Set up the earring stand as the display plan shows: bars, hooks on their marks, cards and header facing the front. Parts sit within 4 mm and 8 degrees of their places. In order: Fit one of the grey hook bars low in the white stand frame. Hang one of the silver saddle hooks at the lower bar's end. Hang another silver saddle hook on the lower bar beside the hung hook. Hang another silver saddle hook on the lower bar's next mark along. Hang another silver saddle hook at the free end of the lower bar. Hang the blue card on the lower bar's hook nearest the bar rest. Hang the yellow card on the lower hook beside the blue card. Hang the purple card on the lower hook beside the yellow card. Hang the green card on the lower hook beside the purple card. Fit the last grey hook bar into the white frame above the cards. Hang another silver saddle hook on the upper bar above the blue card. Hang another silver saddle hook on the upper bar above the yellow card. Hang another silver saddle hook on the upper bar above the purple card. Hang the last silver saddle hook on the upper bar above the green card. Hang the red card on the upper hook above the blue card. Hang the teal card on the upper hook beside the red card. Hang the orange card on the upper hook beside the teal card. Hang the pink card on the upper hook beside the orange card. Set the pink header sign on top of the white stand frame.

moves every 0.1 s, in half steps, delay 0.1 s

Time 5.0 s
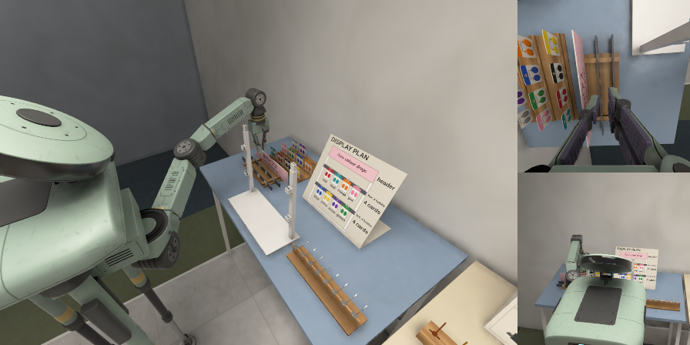C536 R490648496502600499411501455014e425617441

R493594523502494502500
R497574510
R499548504
R500522500
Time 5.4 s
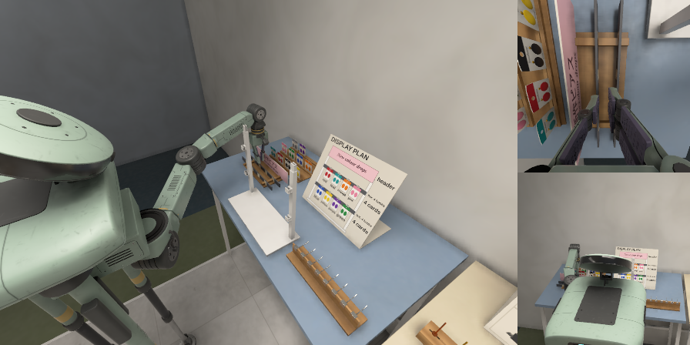C536 R489665501500600500413500452014e422624443

hold
R502500498
hold
hold
hold
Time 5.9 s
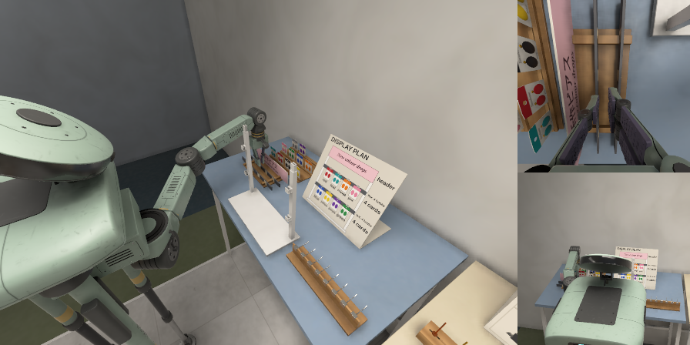C536 R489667501500600500412500452014e422625443

R507510505
R513524508
R517542508
R513550508
R507548505
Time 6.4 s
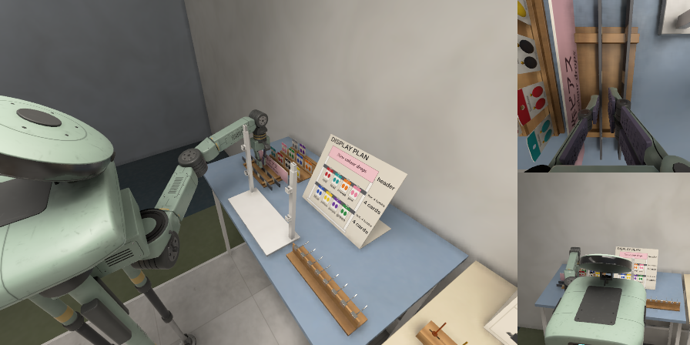C536 R491671502500600500412500452014e424627443

R504538501
R502520500
hold
R500500500
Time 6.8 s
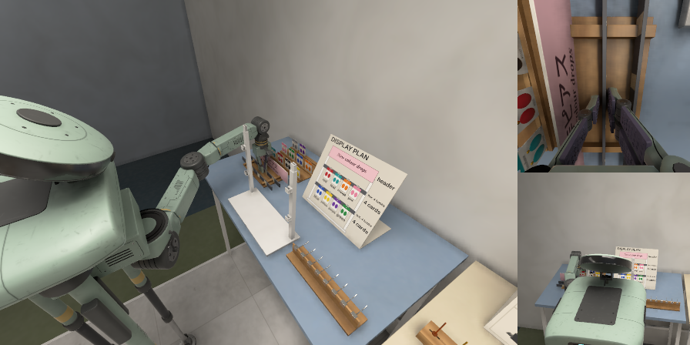C536 R492679502500600500412500452014e425631444

R500500500500500502486
hold
R500500500
hold
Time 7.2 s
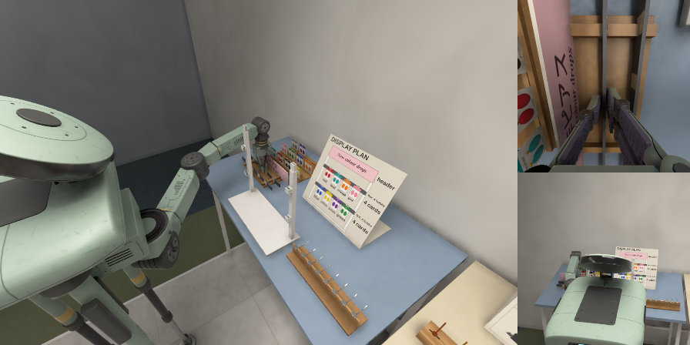C536 R492679502500600500412499452005e425631444

hold
hold
hold
hold
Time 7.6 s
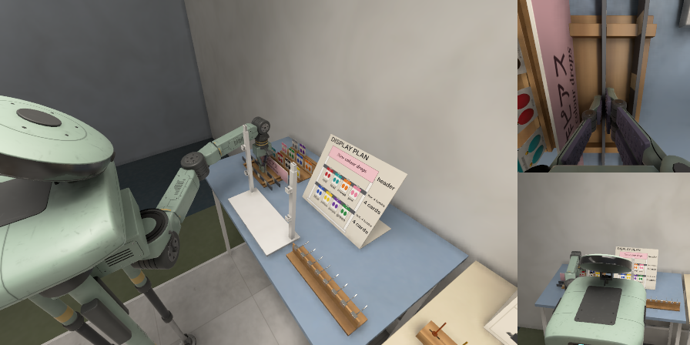C536 R492679502500600500412499452004e425631444

R500486500
R500472500
R498456500
R494452501
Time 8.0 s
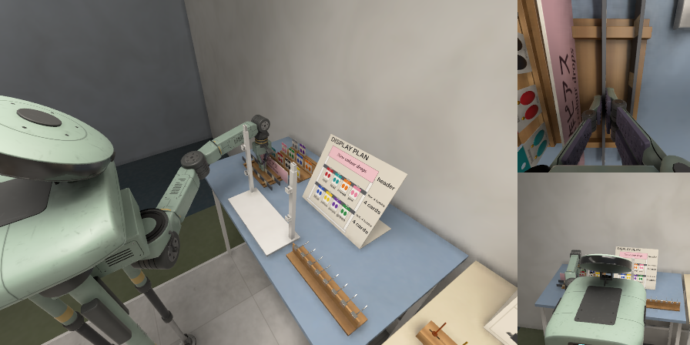C536 R492676502499600500412499452004e426630443

R473456508502502498500
R445464515502504500500
R414470522504506501500
R396472522504508501500
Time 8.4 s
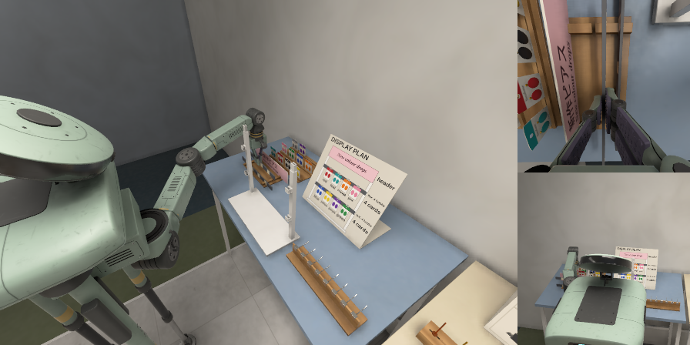C536 R485667504500600501411500453004e422625443

R387476514504510499500
R386476504504510499500
R397478483502508500500
R415478460502506500500
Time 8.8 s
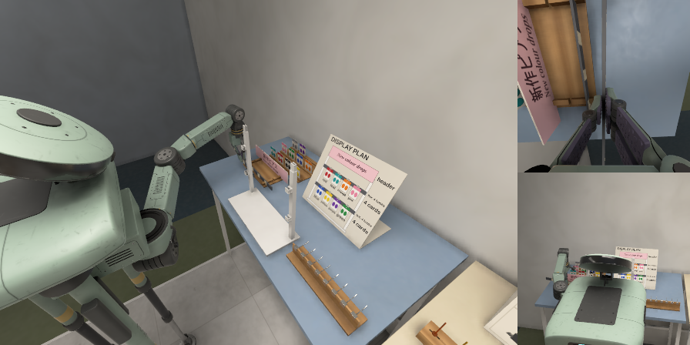C536 R462662507501600505409503459004e401623442

R439478429
R461476406500502500500e410472463
R485478391e429464462
R501480381496500497500e442470466
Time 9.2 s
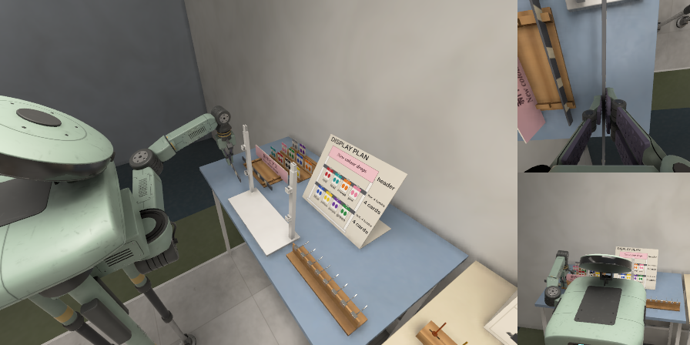C536 R450657488501600507408504462004e377618434

R511482382496496497500
R514480385496494497500
R521478382496494497500
R528478385497492495500
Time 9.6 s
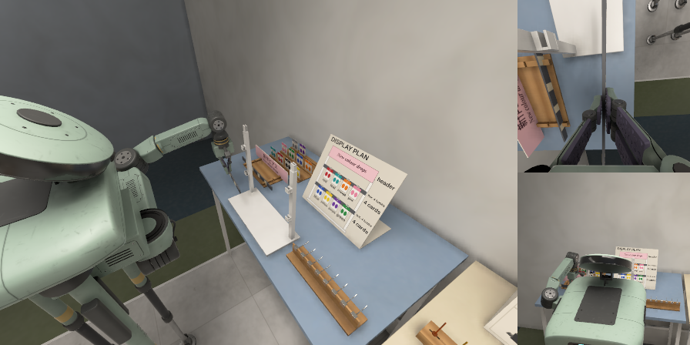C536 R452654468503600507409505459004e370615430

R540474388496492497500
R551472394496492499500e527476506
R566468402496492499500e550472515
R577468414496494501500e570470520
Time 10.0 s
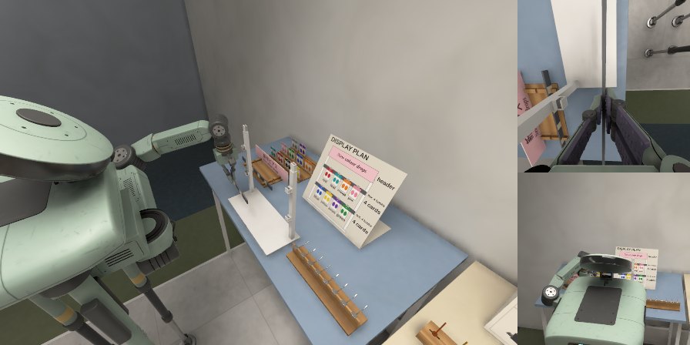C536 R462648443503600506412506454004e373609429

R588466422495496503500e591470525
R595468429495496503500
R596470437495496503500
R593476444495498503500
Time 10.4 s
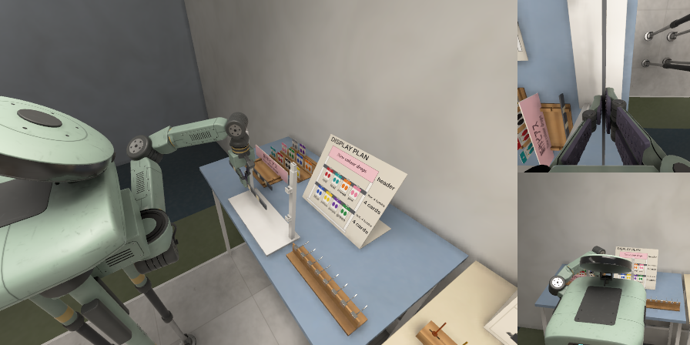C536 R481641428500600503413502451004e393601433

R574486460e587492512
R554500477498500502500e564518519
R531516494e538526517
R516524500e517520510
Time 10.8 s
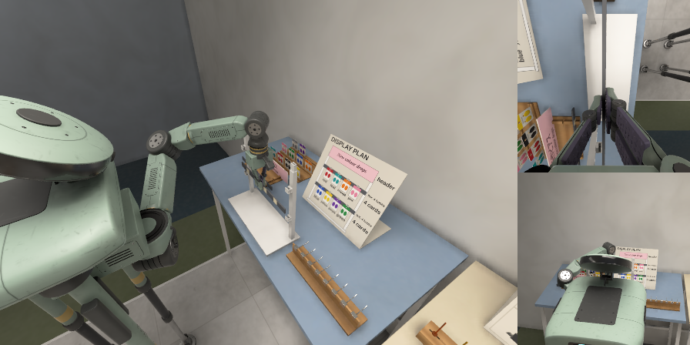C536 R492640423498600501413499451004e405601435

R506518503
hold
hold
hold
hold
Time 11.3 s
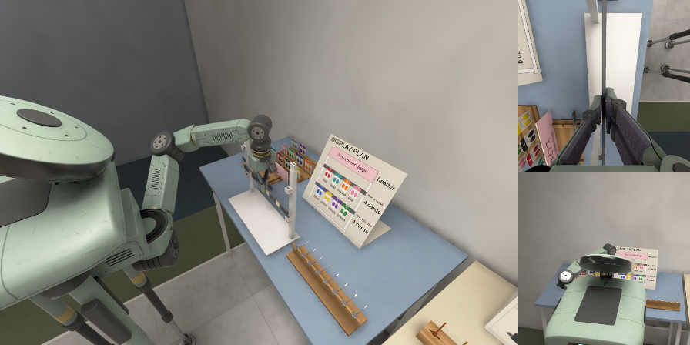C536 R493643423498600501413499451004e408603436

R500502500
R504504503
R508508503
R506508503
R502506500
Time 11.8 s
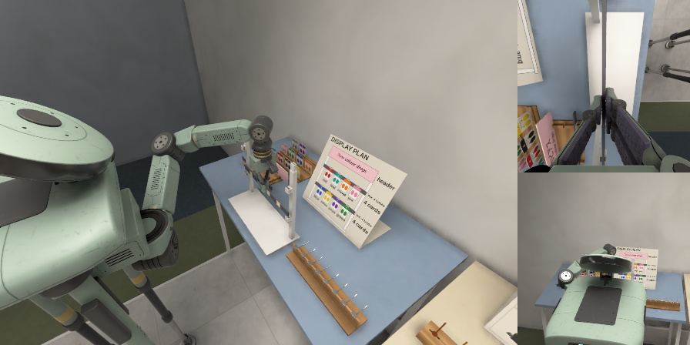C536 R494644424498600501413499451004e408604436

R498504500
hold
R496502497
R495500495
